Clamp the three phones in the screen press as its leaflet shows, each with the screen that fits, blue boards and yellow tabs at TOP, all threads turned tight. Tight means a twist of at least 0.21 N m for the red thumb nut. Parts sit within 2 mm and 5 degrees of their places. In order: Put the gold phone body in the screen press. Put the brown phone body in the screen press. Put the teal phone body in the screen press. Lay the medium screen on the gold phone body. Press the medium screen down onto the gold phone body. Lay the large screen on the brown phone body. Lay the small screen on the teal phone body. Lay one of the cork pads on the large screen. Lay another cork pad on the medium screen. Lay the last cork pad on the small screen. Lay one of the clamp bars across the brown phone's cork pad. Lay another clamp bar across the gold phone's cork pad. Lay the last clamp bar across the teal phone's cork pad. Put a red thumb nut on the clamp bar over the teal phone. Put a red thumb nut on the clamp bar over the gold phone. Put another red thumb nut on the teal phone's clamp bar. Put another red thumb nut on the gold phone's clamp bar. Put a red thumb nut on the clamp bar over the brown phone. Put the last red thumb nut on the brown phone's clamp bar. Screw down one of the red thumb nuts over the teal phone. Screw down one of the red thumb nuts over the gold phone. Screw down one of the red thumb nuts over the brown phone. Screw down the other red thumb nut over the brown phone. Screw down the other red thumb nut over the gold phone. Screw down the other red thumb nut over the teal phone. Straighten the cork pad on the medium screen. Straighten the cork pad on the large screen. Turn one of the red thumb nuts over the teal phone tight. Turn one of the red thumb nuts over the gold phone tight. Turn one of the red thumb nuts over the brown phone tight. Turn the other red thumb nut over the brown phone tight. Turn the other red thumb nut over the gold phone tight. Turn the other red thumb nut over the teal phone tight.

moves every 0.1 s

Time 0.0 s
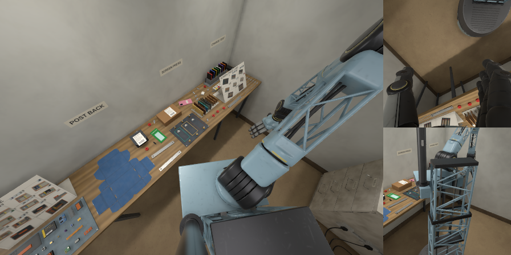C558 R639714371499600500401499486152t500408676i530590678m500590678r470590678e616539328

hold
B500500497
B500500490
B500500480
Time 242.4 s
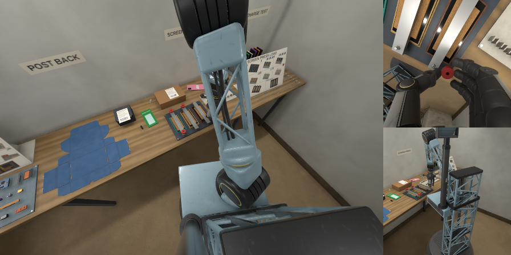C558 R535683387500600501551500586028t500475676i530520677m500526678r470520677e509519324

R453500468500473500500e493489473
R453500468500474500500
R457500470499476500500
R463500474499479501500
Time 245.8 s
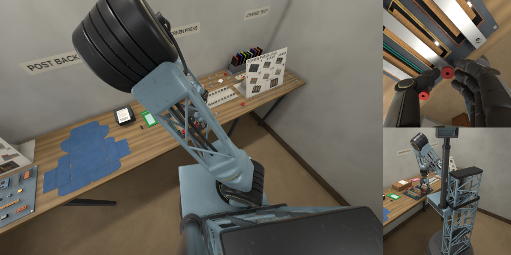C558 R510687369500600499593499464035t500470676i530525677m500529678r470524677e477527304

Rt500497500i500506501m500502500r500506501
Rt500499500
hold
Rr500501500
Rr500501500
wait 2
R501486501
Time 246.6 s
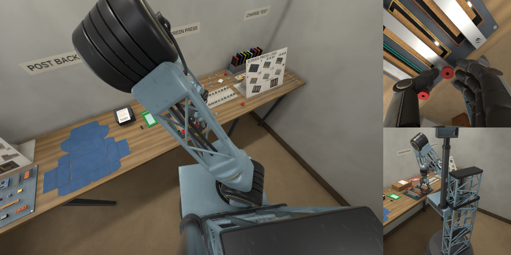C558 R510687369500600499593499464038t500468676i530529678m500530678r470529678e477527304

R506475503
R522480512500499500500e509494502
R539492524500498500500t500499500i500501500r500501500
R547498531500498500500
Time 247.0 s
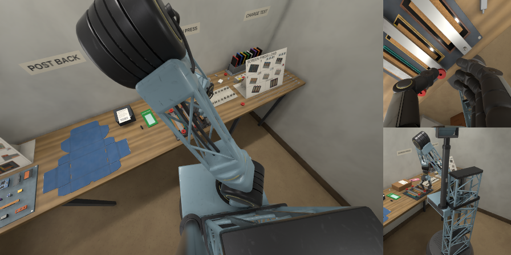C558 R519679375500600500594500466038t500468676i530529678m500530678r470529678e482524306

R548499529500498500500
R548500528500497499500
R547501529500497499500i500501500m500501500e515510538
R548500529500498500500e517511537
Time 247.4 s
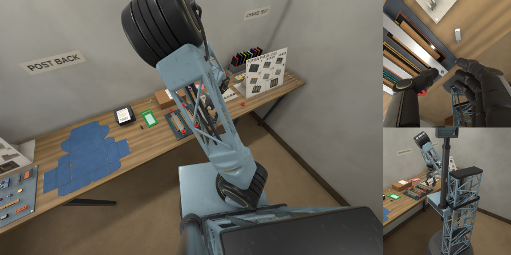C558 R539680387500600499595499469039t500468676i530530678m500530678r470530678e490527323

R548499529501498500500e520511536
R547499529501498500500
R547500529501498500500t500499500i500501500r500501500
R548500529500498499500
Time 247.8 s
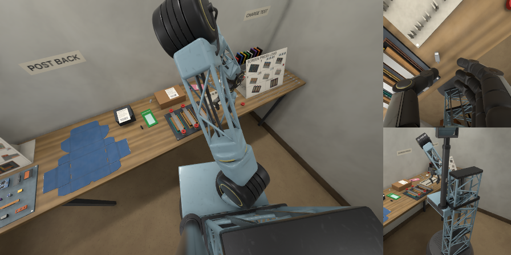C558 R560679400500600499596500472040t500468676i530531678m500531678r470530678e500532339

R548499529500498499500e523515532
R546500529501497500500e524516531
R547500529501497500500t500499500m500501500r500501500
R548499529
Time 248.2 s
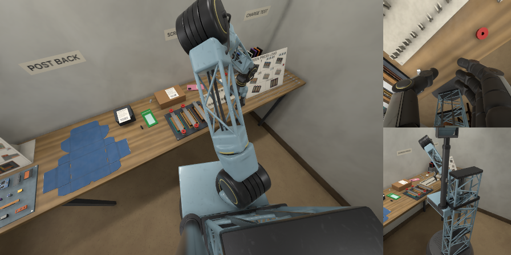C558 R581679413500600499597500476041t500467676i530531678m500531679r470531678e511540353

R547500528501498500500
R546501528501497500500
R544503527i500501500e528521525
R534511521501499499500
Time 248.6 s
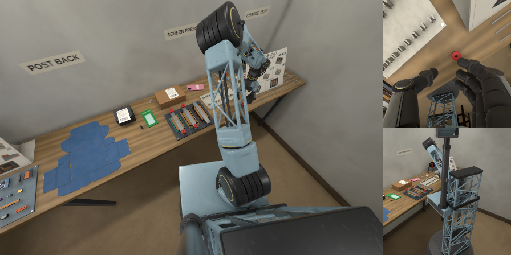C558 R601680425499600499598500479042t500466676i530531678m500532679r470532678e524548365

R522517514501499499500
R511512506
hold
hold
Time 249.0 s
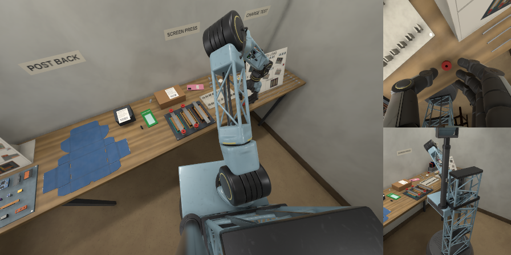C558 R608685429500600499598500480042t500466676i530532678m500532679r470532678e529553370

hold
hold
hold
hold
hold
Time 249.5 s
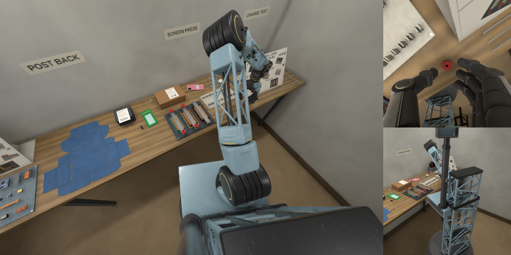C558 R607685429500600500598500480042t500466676i530532678m500532679r470532678e529553370

R500509500500499500500
R499518499
R499521499
R500518499501500500500
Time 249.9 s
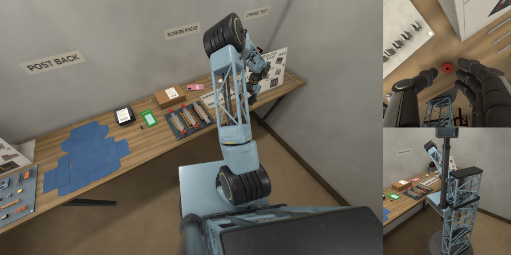C558 R607691428500600499598500481042t500466676i530532678m500532679r470532678e530556372

R501516500
R501514500
R500508500
hold
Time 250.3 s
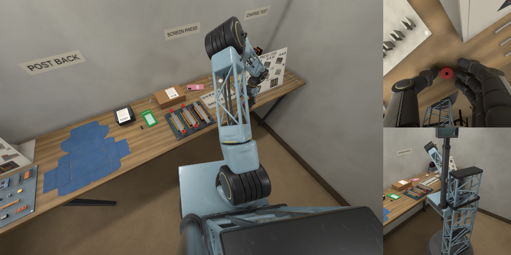C558 R607697428500600500598500481042t500466676i530532678m500532679r470532678e531558374

hold
Rt500502500i500498500m500497500r500498500
Rt500505500i500495500m500494500r500495500
R500500500t500509500i500491500r500491500
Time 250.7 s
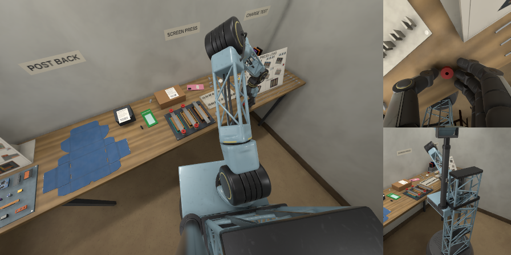C558 R607697428500600500598500481036t500469676i530529678m500528679r470529678e531558374

Rt500505500i500495500m500494500r500495500
Rt500505500i500495500m500494500r500495500
Rt500501500i500499500m500499500r500499500
Rt500503499i500498500m500498499r500498500
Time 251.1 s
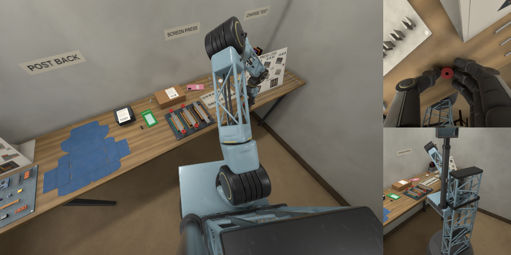C558 R607697428500600500598500481028t500473676i530524678m500524679r470524678e531558374

Rt500506498i500498499m500497498r500498499
Rt500507498i500497499r500497499
Ri500497499m500495499r500497499
hold
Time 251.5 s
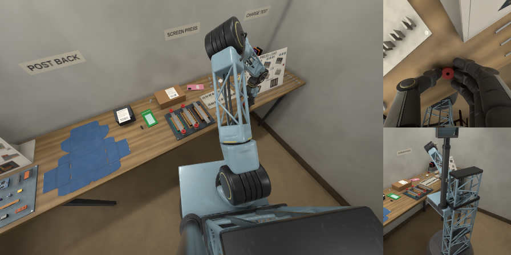C558 R607697428500600500598500481026t500476675i530521677m500525678r470521677e531558374

Rm500493499
Rm500493498
Ri500499500r500499500
hold
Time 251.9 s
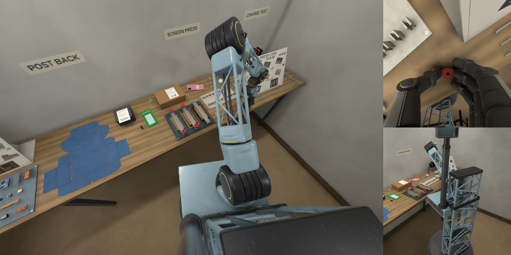C558 R607697428500600500598500481026t500476675i530520677m500525679r470520677e531558374

R500498500
R500489500500499500500e496496497
R498478499500497500500e494489492
R489470493500491500500e492477483
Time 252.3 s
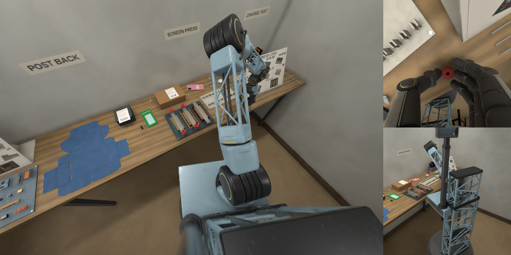C558 R606690428500600500599500485026t500476675i530520677m500525679r470519677e530556372

R479469486500484500500e488469475
R466479478500478500500e484468471
R457492473499474500500
R453499470499473500500
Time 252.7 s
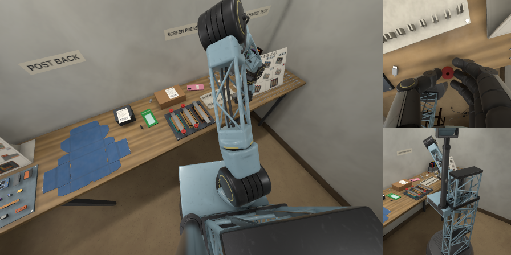C558 R591683418500600500598500519026t500476675i530520677m500525679r470519677e524542360

R453500470500473500500
R453500470499473500500
R453501471499473500500e488478471
R453501471499473500500e489479471
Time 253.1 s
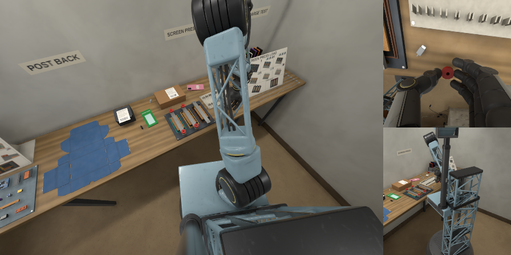C558 R570683405500600501582499557026t500476675i530520677m500525679r470519677e519530346

R453500470499473500500e492480471
R453500471499474501500e494481471
R453500471499474501500e495483472
R453500471500473500500e495484472
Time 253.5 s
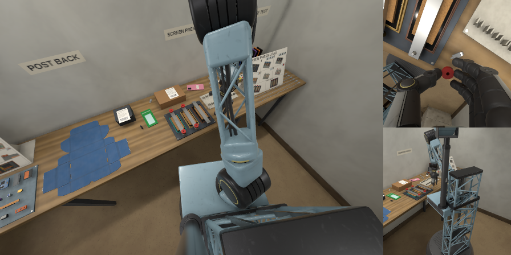C558 R549683392500600500552500585026t500476675i530520677m500525679r470519677e515522333

R454500471500473500500e495486473
R457500473499475500500
R463500477499479501500
R478500486500488501500
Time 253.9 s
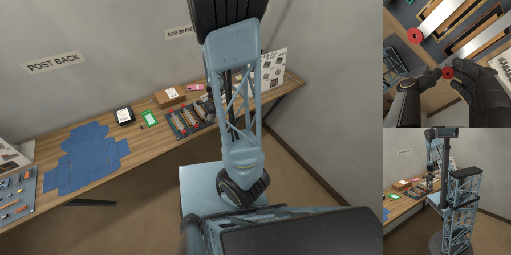C558 R532683381500600501520499598026t500476675i530520677m500525679r470519677e514516322

hold
hold
hold
R500499500499500500500
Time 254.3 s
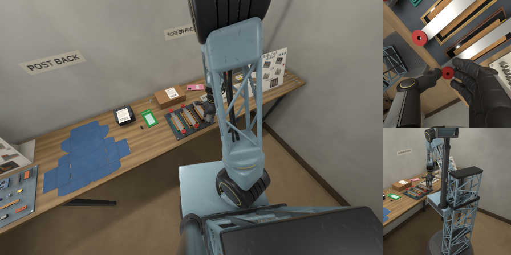C558 R531683381500600500519500598026t500476675i530520677m500525679r470519677e514516321

hold
hold
hold
R501505500
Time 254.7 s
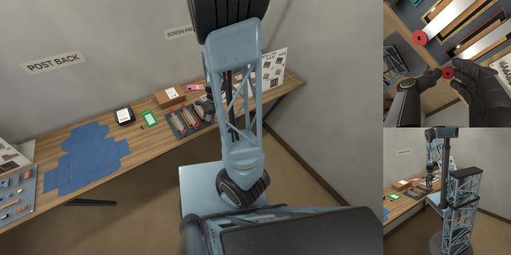C558 R531683381500600500519500598026t500476675i530520677m500525679r470519677e513516321

R501509499
R500509499
R500506500500502500500
R500503500500510500500
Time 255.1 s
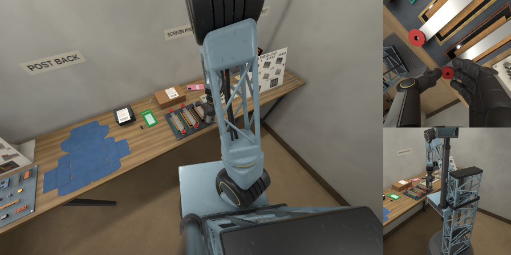C558 R531687381500600500522500598025t500476675i530520677m500525678r470519677e513517324

R500501500500520500500
R500500500500534501500
R500500501500546501500e476507498
R500500501500551500500
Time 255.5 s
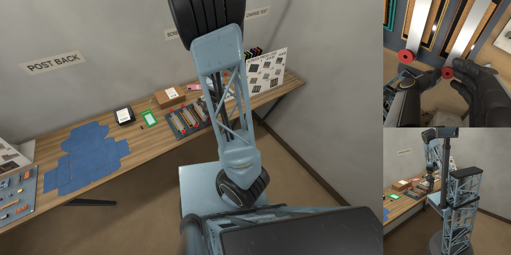C558 R531687381499600500571501571026t500476675i530520677m500525678r470519677e506520324

R499500501500551500500
R500501501500550500500
R500500501500549500500
R500500501500549500500e471514497
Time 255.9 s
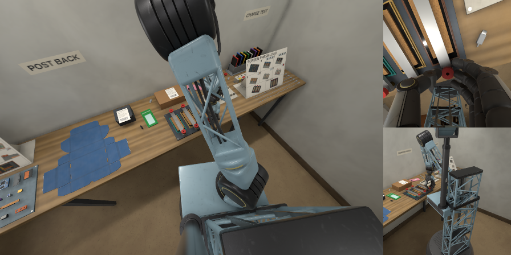C558 R532687381500600500600500502026t500476675i530520677m500525678r470519677e495524322

R501501501500549501500
R500500501499547500500t500504499
R500500500499531500500t500502500m500497500
R500501500500512500500t500499500m500501500
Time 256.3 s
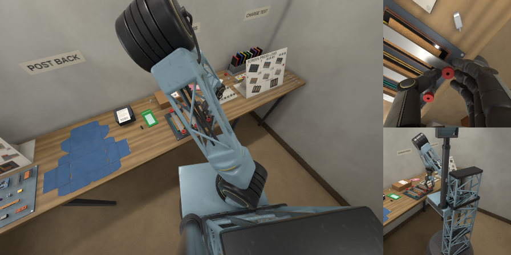C558 R532687381500600500586500449026t500476676i530520677m500525679r470519677e485530322

Ri500501500r500501500
Rt500499500i500502500m500501500r500502500
R500500500t500499500m500501500
Rt500497500i500503500m500502500r500503500
Rt500494500i500506501m500505500r500507501
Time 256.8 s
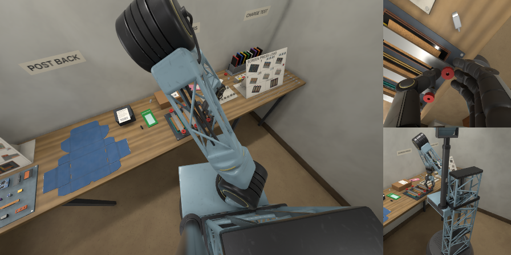C558 R532687382500600500586500449030t500473676i530522677m500527678r470521677e485530322

Ri500507501m500504500r500507501
Rm500501500
Rr500503500
Ri500502500r500502500
hold
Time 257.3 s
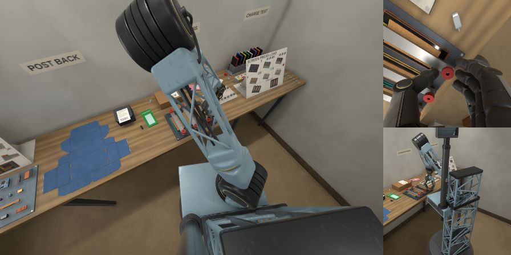C558 R532687382500600500586500449038t500468676i530529678m500530678r470529678e485530322

hold
R500489500
R500475499e500490480
R501462499
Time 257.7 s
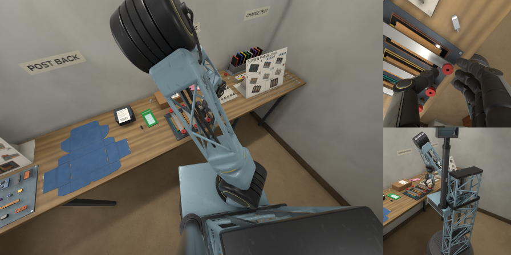C558 R532680381500600500586501449038t500468676i530529678m500530678r470529678e485527318

R500455499500497500500
R501457499500483500500
R501466499500468499500r500501500
R501480501499459499500
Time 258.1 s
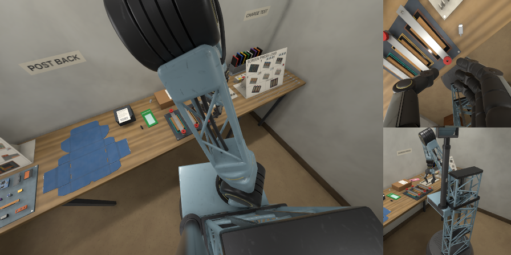C558 R531663381500600501598500479038t500468676i530529678m500530678r470530678e493517304

R500492501499454499500e529486496
R501498500500452500500e528488499
R501499499500453500500t500499500i500501500m500501500
R501500500500453500500
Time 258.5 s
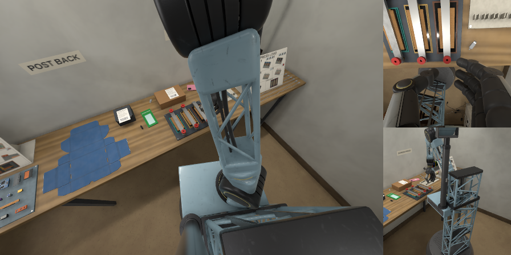C558 R532662381500600500587500549038t500468676i530530678m500530678r470530678e506511303

R500500500500453500500
R500499500500453500500
R500499499500453500500t500499500i500501500r500501500
R500500500501453500500
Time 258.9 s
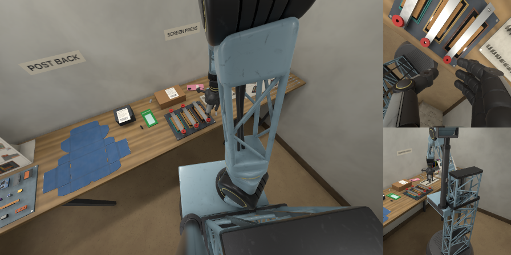C558 R532662381500600500533500594040t500467676i530531678m500530678r470530678e517508303

R500500500501453500500e515497501
R501500500500453500500
R500500500500454500500m500501500r500501500
R501500500500455500500
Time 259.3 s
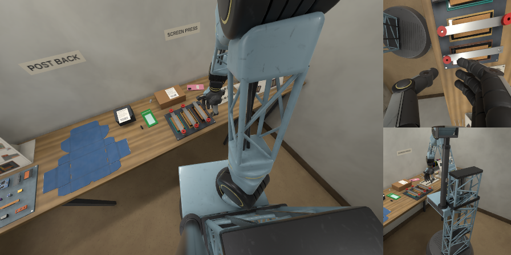C558 R532662381500600500464500593040t500467676i530531678m500531679r470531678e523506303

R501500500500455500500
R500500500500455500500
R500500500500455500500t500499500i500501500
R500499500500456500500m500501499
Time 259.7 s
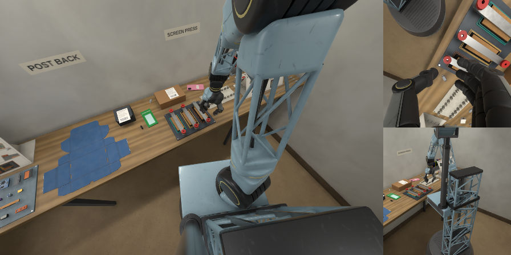C558 R532662381500600500413500549041t500467676i530531678m500531679r470532678e529506304

R500500500501457500500e506499500
R500500500501467500500m500501500
R500500500500484500500
hold
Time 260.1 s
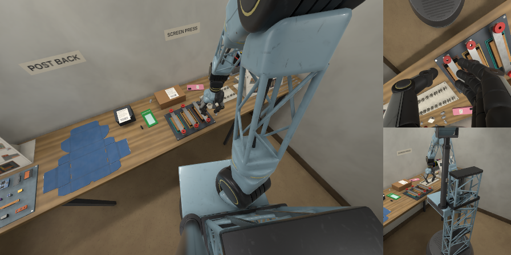C558 R532662382499600500401499512043t500466676i530532678m500532678r470532678e531505304

R500500500
hold
hold
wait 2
R501500500 B500500499
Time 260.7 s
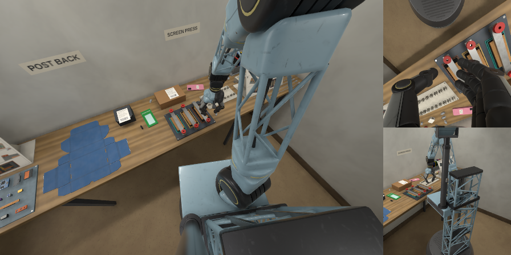C558 R532662381499600500401499512043t500466676i530532678m500532678r470532678e531505304

B500500494
B500500486
B500500477
B500500469
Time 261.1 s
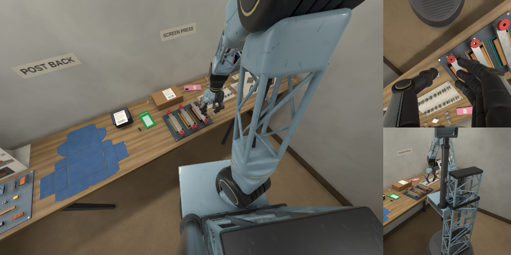C558 R532662381500600500401500512043t500466676i530532678m500532678r470532678e531505304

B500500462
R501500500 B500500456
B500500450
B500500444
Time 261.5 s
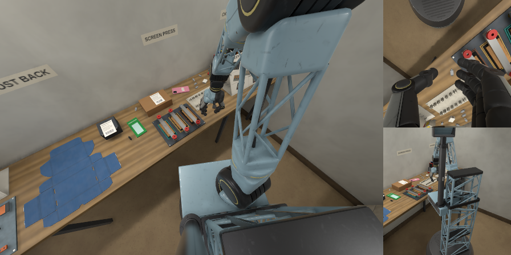C558 R532662381500600500401499513043t500466676i530532678m500532678r470532678e531505304

B500500439
B500500434
R501500500 B500500430
R501500500500501500500 B500500427
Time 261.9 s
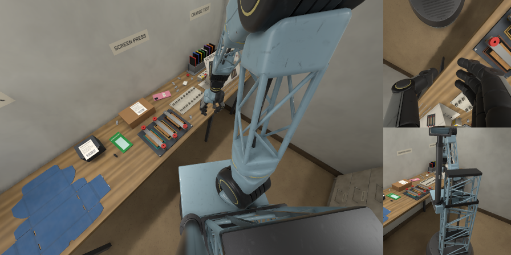C558 R532662381499600500401499513043t500466676i530532678m500532678r470532678e531505304

B500500425
B500500423
B500500422
B500500421
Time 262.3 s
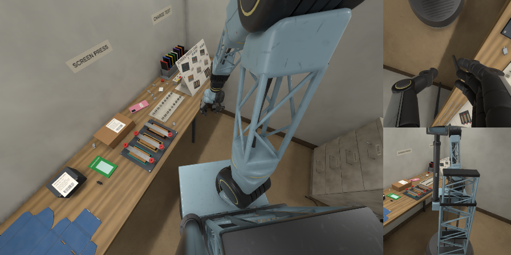C558 R532662381499600500401499513043t500466676i530532678m500532678r470532678e531505304

B500500422
B500500424
B500500426
B500500429
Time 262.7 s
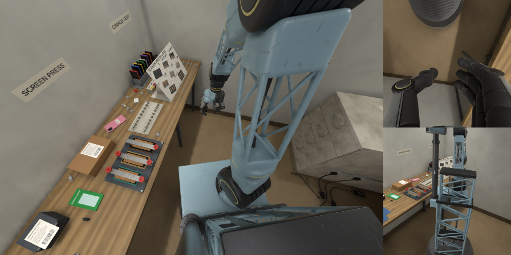C558 R532662381499600500401499513043t500466676i530532678m500532678r470532678e531505305

B500500433
B500500438
B500500443
B500500448
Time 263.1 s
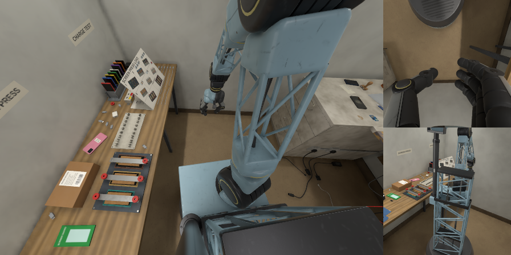C558 R532662381499600500401499513043t500466676i530532678m500532678r470532678e531505305

B500500454
B500500461
R499500500 B500500468
B500500475
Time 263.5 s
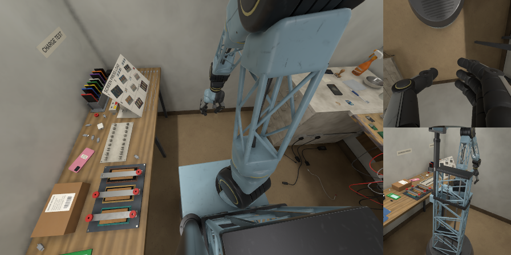C558 R532662381499600500401499513043t500466676i530532678m500532678r470532678e531505305

B500500482
R499500499500499499500 B500500490
B502500497
R499499500500500500500 B509500501
